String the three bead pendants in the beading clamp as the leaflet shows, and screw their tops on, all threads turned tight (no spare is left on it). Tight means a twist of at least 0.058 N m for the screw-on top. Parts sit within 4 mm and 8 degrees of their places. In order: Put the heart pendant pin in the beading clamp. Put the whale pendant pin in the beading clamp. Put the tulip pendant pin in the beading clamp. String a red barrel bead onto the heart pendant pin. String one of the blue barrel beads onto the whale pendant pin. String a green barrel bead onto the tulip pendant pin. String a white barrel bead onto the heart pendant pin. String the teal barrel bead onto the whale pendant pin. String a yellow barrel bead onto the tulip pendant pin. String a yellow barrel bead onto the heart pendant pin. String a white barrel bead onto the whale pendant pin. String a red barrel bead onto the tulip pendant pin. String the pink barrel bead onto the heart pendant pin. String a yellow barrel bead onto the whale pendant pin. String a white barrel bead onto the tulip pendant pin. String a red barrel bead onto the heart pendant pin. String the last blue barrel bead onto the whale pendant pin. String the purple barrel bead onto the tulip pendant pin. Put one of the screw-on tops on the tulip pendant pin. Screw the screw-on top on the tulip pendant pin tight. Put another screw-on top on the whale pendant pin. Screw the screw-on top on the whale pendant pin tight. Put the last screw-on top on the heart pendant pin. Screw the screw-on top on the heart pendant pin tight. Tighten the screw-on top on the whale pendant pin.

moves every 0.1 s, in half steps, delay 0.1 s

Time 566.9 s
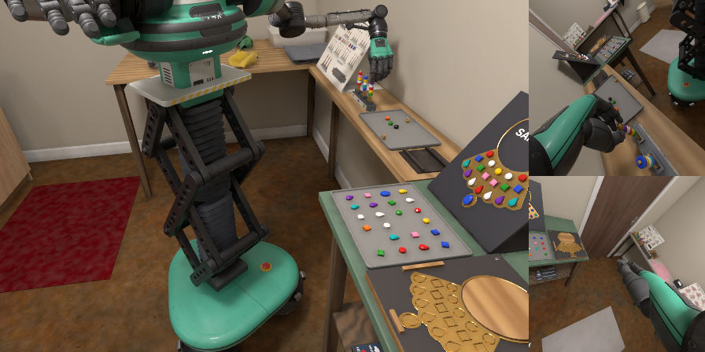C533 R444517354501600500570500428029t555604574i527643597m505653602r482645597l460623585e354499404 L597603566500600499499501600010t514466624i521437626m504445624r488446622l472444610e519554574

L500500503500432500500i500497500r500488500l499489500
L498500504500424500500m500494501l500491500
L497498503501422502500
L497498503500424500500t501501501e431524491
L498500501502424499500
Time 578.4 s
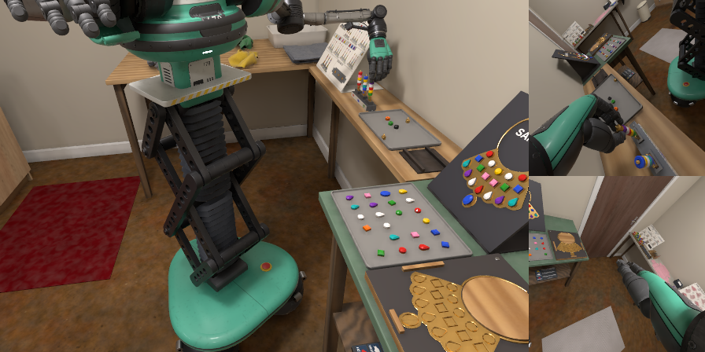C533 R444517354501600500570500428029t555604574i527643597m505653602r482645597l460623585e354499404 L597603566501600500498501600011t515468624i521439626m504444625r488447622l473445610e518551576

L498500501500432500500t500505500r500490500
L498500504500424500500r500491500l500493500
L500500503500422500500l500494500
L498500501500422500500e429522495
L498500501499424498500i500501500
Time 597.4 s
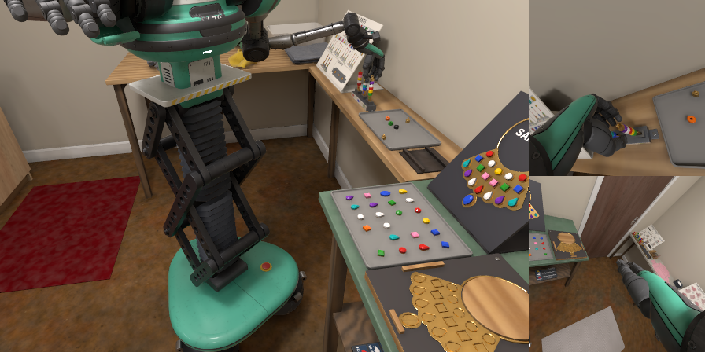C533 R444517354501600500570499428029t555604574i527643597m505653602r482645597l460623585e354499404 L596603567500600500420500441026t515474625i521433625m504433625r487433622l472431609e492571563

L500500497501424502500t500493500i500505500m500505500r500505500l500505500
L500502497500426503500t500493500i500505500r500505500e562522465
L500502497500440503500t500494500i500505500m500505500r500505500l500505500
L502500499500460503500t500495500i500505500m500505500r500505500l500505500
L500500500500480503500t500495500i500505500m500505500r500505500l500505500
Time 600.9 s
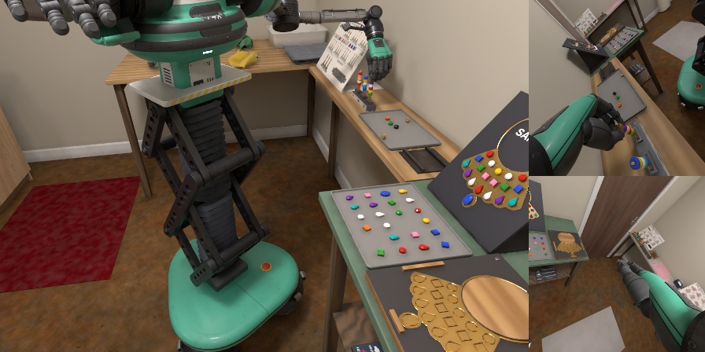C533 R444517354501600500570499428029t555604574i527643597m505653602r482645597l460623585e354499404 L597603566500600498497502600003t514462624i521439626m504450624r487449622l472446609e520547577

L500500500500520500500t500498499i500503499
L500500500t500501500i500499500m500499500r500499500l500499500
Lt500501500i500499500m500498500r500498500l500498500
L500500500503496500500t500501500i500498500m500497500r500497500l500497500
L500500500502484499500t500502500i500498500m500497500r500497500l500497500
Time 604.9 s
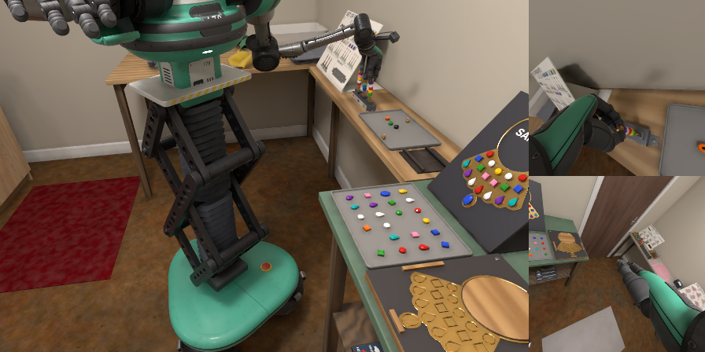C533 R444517354501600500570500428029t555604574i527643597m505653602r482645597l460623585e354499404 L596603567499600500430499428006t515465624i521442626m504447625r487449622l472447609e496574559

L500500500499572498500t501489497
L500500500499572498500i499509497m500503499r500501500l501501500e466462543
L501500502499570498500
L500500503499570498500
L498500501499570498500
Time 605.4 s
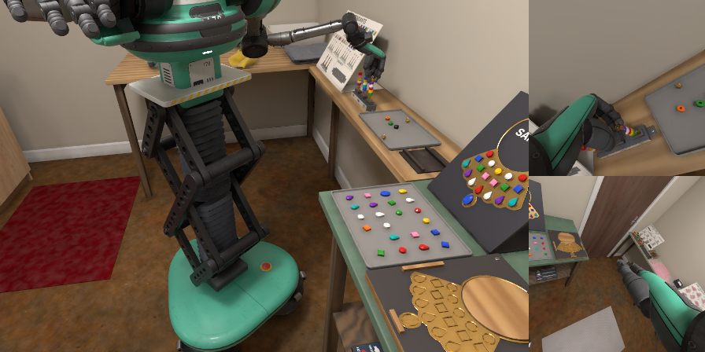C533 R444517354501600500570499428029t555604574i527643597m505653602r482645597l460623585e354499404 L596603567499600500401499487005t515464624i521442626m504447625r487450622l473448609e488564570

L500500503499570498500
L500500503499570498500
L501500502499570498500
L501500502498570501500
L501500502498572501500m500501500
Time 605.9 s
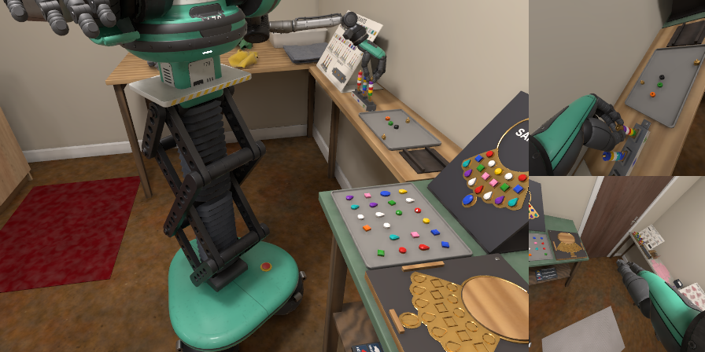C533 R444517354501600500570499428029t555604574i527643597m505653602r482645597l460623585e354499404 L596603567500600500414500550005t515464624i521442626m504447625r487450622l473448609e493555578

L501500502499572498500
L500500500499570498500
L500500500500570500500
L501500502500570500500
L503500500500570500500
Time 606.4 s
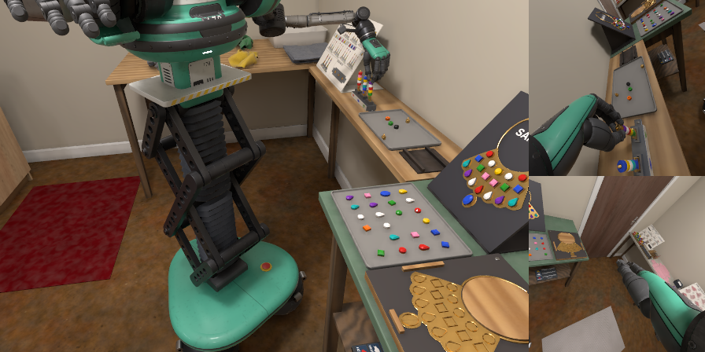C533 R444517354501600500570499428029t555604574i527643597m505653602r482645597l460623585e354499404 L597603567501600499464501593005t515464624i521442626m504447625r487450622l473448609e509551579

L502500499501568502500
L500498500501554502500
L501498502500536500500t501492497i499507497
L501498502500520500500t500497499i500503499m500500499
L500500500t500501500i500499500m500499500r500499500
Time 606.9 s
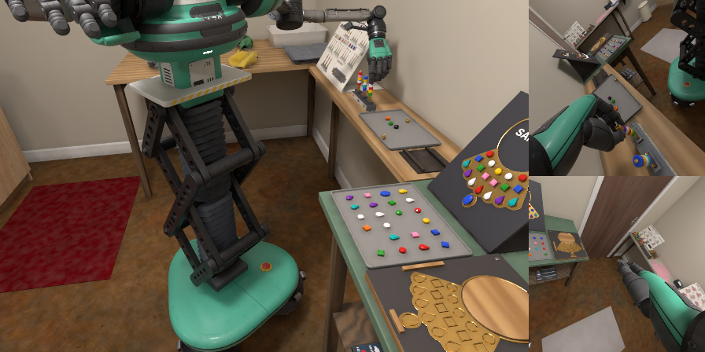C533 R444517354501600500570500428029t555604574i527643597m505653602r482645597l460623585e354499404 L597603567500600499506501600006t516465624i521441626m504447625r487450622l473448609e521547577

Lt500501500i500499500m500498500r500498500l500498500
L500498500500496500500t500502500i500498500m500498500r500497500l500497500
L500498500500484500500t500502500i500498500m500497500r500497500l500496500
L500500500500470500500t500505500i500495500m500493500r500493500l500494500
L500502500500450500500t500507500i500493499m500489500r500487500l499488500
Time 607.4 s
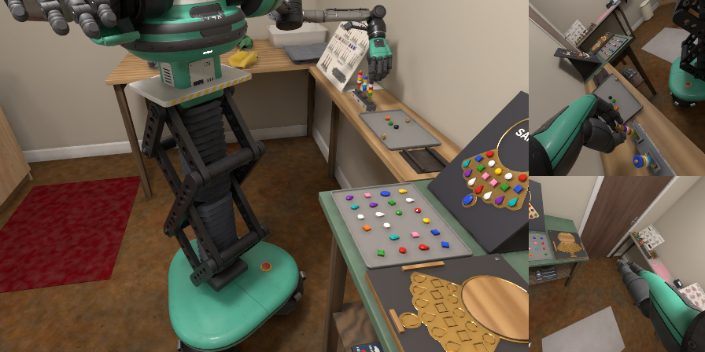C533 R444517354501600500570500428029t555604574i527643597m505653602r482645597l460623585e354499404 L597603566500600499495501600013t515468624i521438626m504443625r487446622l473444609e518548577

L500500503500432500500i500495499r500489500l500492500e434520510
L500500503500426500500t500503500r500491500l500492500
L498500501502424499500t500494500i500504500m500503500r500505500l500504500
L498500501502424499500t500492500i500504500r500506500
L498498501500428500500i500504500
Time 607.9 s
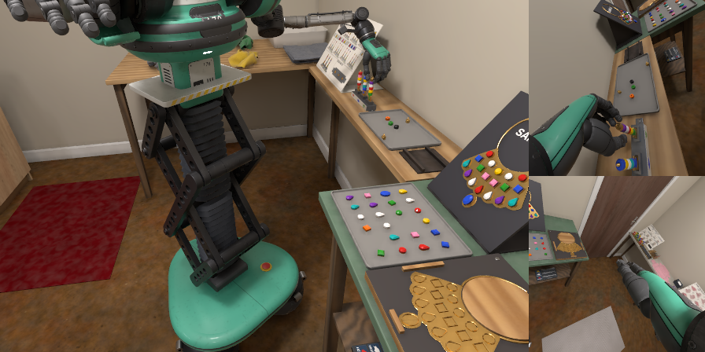C533 R444517354501600500570499428029t555604574i527643597m505653602r482645597l460623585e354500403 L597603567500600500433500574018t515469625i521436625m504437625r487440622l472438609e500553578

L500498500499444498500t500495500i500505500m500504500r500506500l500505500
L500500500499462498500t500496500m500504500r500506500l500505500
L499502498500480500500t500496500i500505500m500504500r500506500l500505500
L499502498500492500500t500501500i499500500m500504501r500505499l500504500
Li500499500m500504501
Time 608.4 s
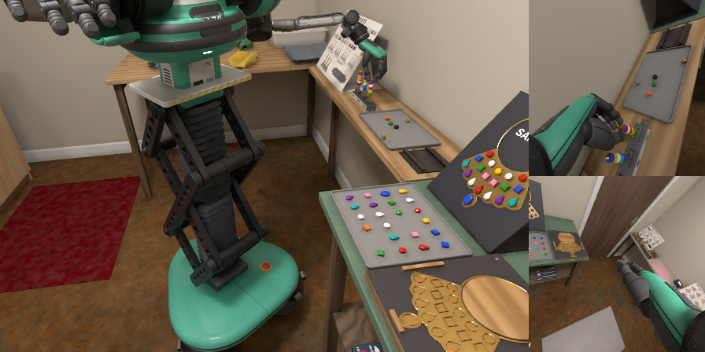C533 R444517354501600500570499428029t555604574i527643597m505653602r482645597l460623585e354500403 L597603567501600499413501550009t515465625i521439626m504443625r487448622l472445609e493555578

Lm500505500
Lm500506500
Lt500494498i500504499m500501499r500499500l501499500
Lt501489497i499507498m500500499l501500500
L501500502501510502500t500499500i500503500m500501500r501500500
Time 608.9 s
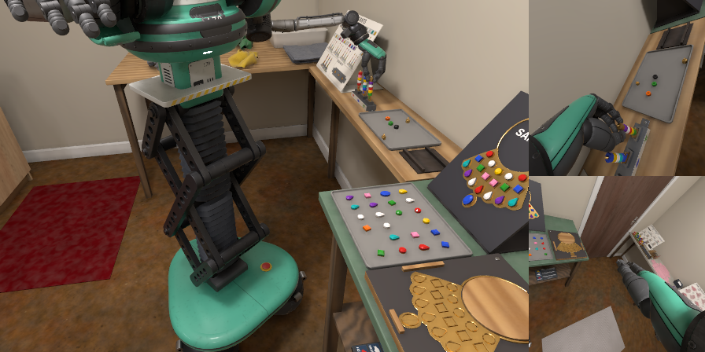C533 R444517354501600500570499428029t555604574i527643597m505653602r482645597l460623585e354500403 L597603567501600499413501549006t515464624i521439626m504447625r487449621l473446609e493555577

L501500502501524502500t501495499i500504499m500503500r500501500l500502500
L503500500500540500500t501489497i500508498m500505499
L503500500500554500500t502483494i499510496m501505498
L504500499500560500500
L504500499498560501500i499512496m500503499r500502500l500501500
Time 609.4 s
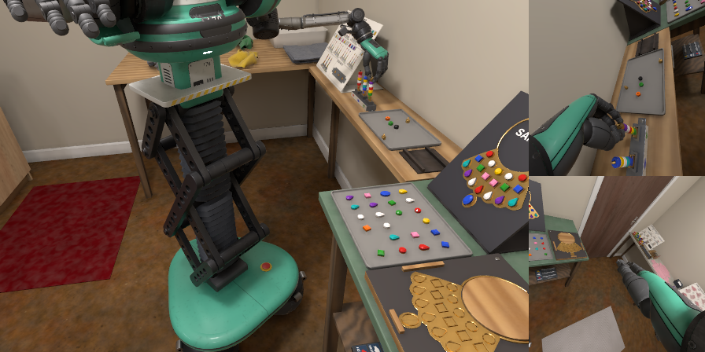C533 R444517354501600500570499428029t555604574i527643597m505653602r482645597l460623585e354500404 L597603567500600500439500579001t515461624i521438626m505453624r487449621l473448609e502553578

L504498499498560501500i499513496m500502499
L503498497500560500500t501486495
L503500497500560500500t501489496i500512496
L502500499500558500500t500494498i500509497m500499500e560472496
L502498499500546500500t500496499i500508498m500499501
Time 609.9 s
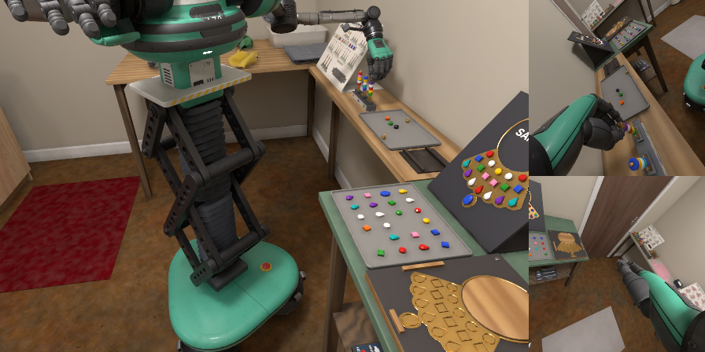C533 R444517354501600500570499428029t555604574i527643597m505653602r482645597l460623585e354499404 L598603567500600499491501600000t515461624i521439626m504453624r487451621l473449609e518548578

L500498500501532502500t500497499i499506498
L499500498500518500500t500498500i500502500m500501500
Lt500499499i500499500m500501499r500499500l500499500
Lt500500499i500498500m500499499r500498500l500498500
L500500500501496502500t500501500i500498500m500498500r500497500l500497500
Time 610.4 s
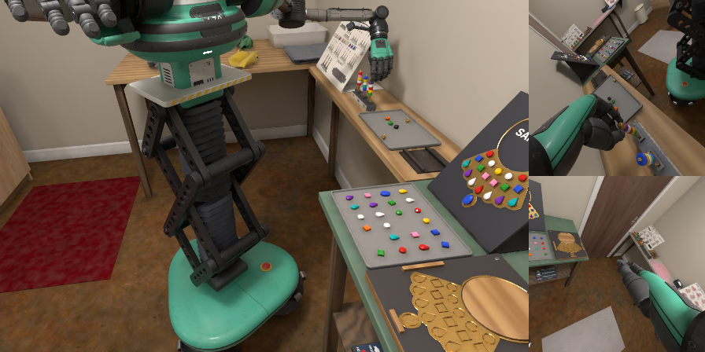C533 R444517354501600500570499428029t555604574i527643597m505653602r482645597l460623585e354499404 L598603566500600499507501600003t515463624i521437626m504453624r487451621l473448609e523546577

L500500503501482502500t500502500i500497500m500497500r500497500l500497500
L500498503500466500500t500505500i500495499m500492500r500493500l500494500
L497498503502444499500t500509500i500493499m500489500r500487500l499487500
L496498501502426499500i500496500m500487501r500489500l500487500
L496498501500418500500i500500501m500488502r500490500e419522507
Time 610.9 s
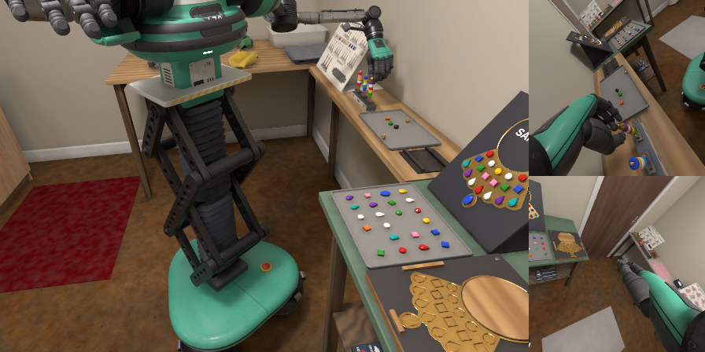C533 R444517354501600500570500428029t555604574i527643597m505653602r482645597l460623585e354499404 L598603567500600500467500594020t515471624i521430625m504441624r487438621l472436609e511550578

L496498501500418500500t500496500i500503500m500501501r500503500l501506500
L496498501500418500500t500494501i500507500m500503501r500504500l500505500
L497498500500420497500i500507499l500506500e435536480
L499500498500438497500t500496500i500506500m500505500r500504500l500506500
L500500497500458500500t500495500i500506500m500505500r500504500
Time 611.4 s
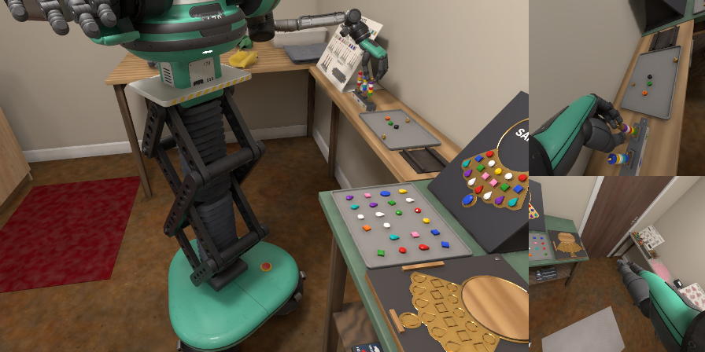C533 R444517354501600500570499428029t555604574i527643597m505653602r482645597l460623585e354499404 L597603567500600500413500549012t515466625i521438625m504441626r487440621l472440610e493557576

L500500497500478500500t500495500i500505500m500505500r500504500l500506500
L500502500500490500500t501500500i500502500m500505500r500504500l500504500
L500502500t501497499i500503499m500501500r500506500
Lt502491497i499506498m500501499
Lt502484495i499509497m500502498
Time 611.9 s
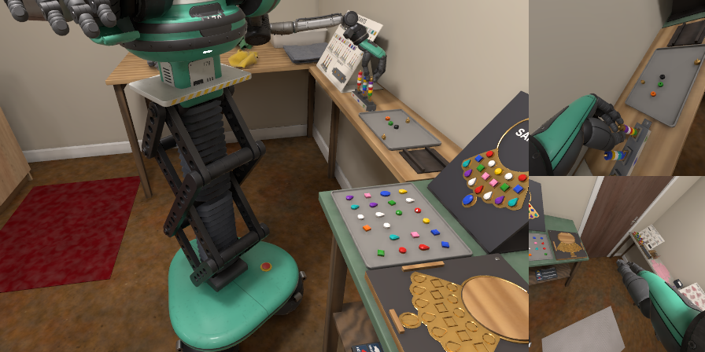C533 R444517354501600500570499428029t555604574i527643597m505653602r482645597l460623585e354499404 L597603567500600500408500539006t515465625i521441626m504447625r487448621l472447610e492558576

Lt502481493i499511496m500503498
hold
Lt503484494i499513495l500501500
Lt503486495i499514495
Lt503490497i499511497
Lt501496499i500504499l500499500
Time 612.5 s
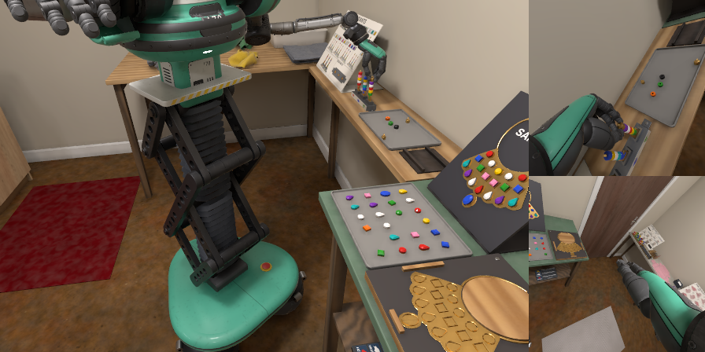C533 R444517354501600500570499428029t555604574i527643597m505653602r482645597l460623585e354499404 L597603567500600500408500539002t513461624i521439626m504449623r487449621l472448610e492558576

Lt500500499i500499500m500499500r500499500
Lt500501500i500498500m500498500r500498500l500498500
Lt500501500i500498500m500497500r500497500l500497500
Lt500502500i500498500m500497500r500497500l500496500
Lt501506500i500495500m500492501r500493500l501494500
Lt501509500i500494499m500488501r500487500l499488500
Li500497499m500489501l500493500
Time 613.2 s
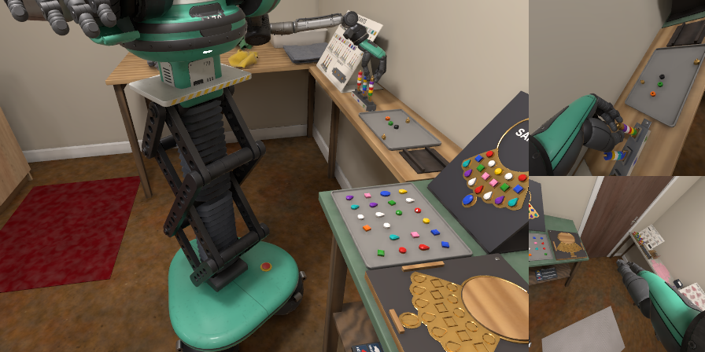C533 R444517354501600500570499428029t555604574i527643597m505653602r482645597l460623585e354499404 L597603567500600500408500539013t514466624i521434626m504443624r487443621l473441610e492558576

Li500500499m500493501r500492500l501493500
Lt501502501l501495500
hold
hold
hold
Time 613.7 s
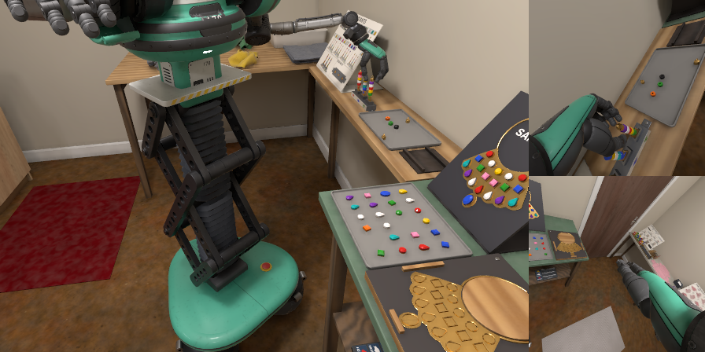C533 R444517354501600500570499428029t555604574i527643597m505653602r482645597l460623585e354499404 L597603567500600500408500539025t515473625i521433625m504434625r487433621l473430610e492558576

hold
L498500501
L498500501499500498500
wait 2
Lt500495499i500502500m500502500r500502500l500503500
Lt500493499i500504500m500504500r500504500l500505500
Lt500494500i500504500m500504500l500506500
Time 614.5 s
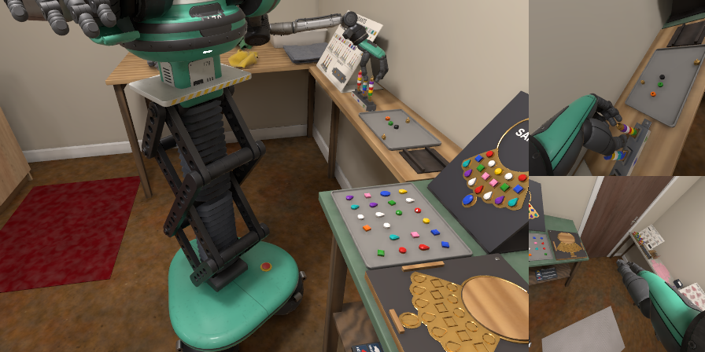C533 R444517354501600500570499428029t555604574i527643597m505653602r482645597l460623585e354499404 L597603567501600499408501539022t515471624i521434625m504435625r487434621l473432610e491558575

Li500504500m500504500r500504500l500506499
Lt500497500i500505500m500504500r500504500l500506499
Lt500496500m500504500r500504500l500506500
Lt500495500i500505500m500505500r500504500
Lt500501500i500500499m500505500r500504500l500504500
